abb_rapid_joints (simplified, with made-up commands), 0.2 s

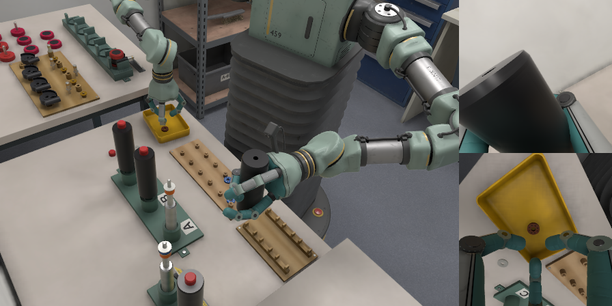R joints 79 61 -108 133 -139 88 136, 333 -271 59, 0 0 -100, -8 100 0, 31, tips 0 -23 132, 20 12 132, -20 11 132. L joints 80 56 -97 113 -17 -43 -149, 654 191 322, 92 -40 0, -40 -92 0, 29, tips 0 -13 124, 19 -14 147, -28 -14 147. Torso joints 327. Base. Camera 1047 434 871, -61 -39 -69, -59 81 7
T_ROB_R: MoveAbsJ [79.4,60.7,-108.2,132.6,-138.9,87.8,135.8], v10, fine, tool0;
T_ROB_R: g_MoveTo 30.7;
T_ROB_R: Set_thumb [0.0,-23.5,132.2];
T_ROB_R: Set_index [20.0,11.6,132.1];
T_ROB_R: Set_middle [-20.4,11.5,132.1];
T_ROB_L: MoveAbsJ [80.3,55.6,-97.5,112.6,-16.8,-42.6,-148.6], v10, fine, tool0;
T_ROB_L: g_MoveTo 29.4;
T_ROB_L: Set_thumb [0.0,-13.2,123.6];
T_ROB_L: Set_index [18.8,-13.8,146.9];
T_ROB_L: Set_middle [-28.2,-14.2,146.9];
Set_torso [327.1];
Set_base [0.0,0.0,0.0];

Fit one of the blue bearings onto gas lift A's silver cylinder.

T_ROB_R: MoveAbsJ [82.2,52.6,-106.8,132.5,-136.6,91.3,132.0], v300, fine, tool0;
T_ROB_R: g_MoveTo 30.5;
T_ROB_R: Set_thumb [0.0,-23.4,132.2];
T_ROB_R: Set_index [20.1,11.7,132.0];
T_ROB_R: Set_middle [-20.5,11.6,132.0];
T_ROB_L: MoveAbsJ [80.8,55.6,-97.7,112.5,-16.1,-42.4,-149.0], v10, fine, tool0;
T_ROB_L: g_MoveTo 36.4;
T_ROB_L: Set_thumb [0.0,-28.0,110.3];
T_ROB_L: Set_index [18.1,1.8,144.6];
T_ROB_L: Set_middle [-31.6,-5.8,146.1];
